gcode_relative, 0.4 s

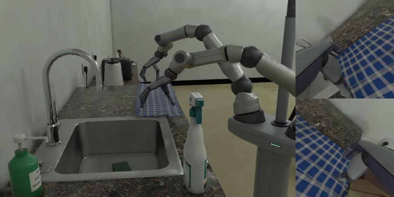R 225 -765 961, -5 4 -100, 86 -51 -6, 60, tips 16 13 136, 26 89 138, 6 89 138, -15 90 134. L 515 -324 958, 0 -3 -100, -79 61 -1, 106, tips 3 28 127, 29 -120 135, 6 -121 137, -18 -121 132. Camera 1336 766 1387, -55 -78 -28, -81 58 -3

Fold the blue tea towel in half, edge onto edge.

T1 G91 G1 X5.7 Y1.8 Z-3.7 A3.0 B4.6 C-1.7 S60.4
T2 G91 G1 X-10.8 Y-1.4 Z-5.6 A0.7 B1.2 C4.3 S105.6
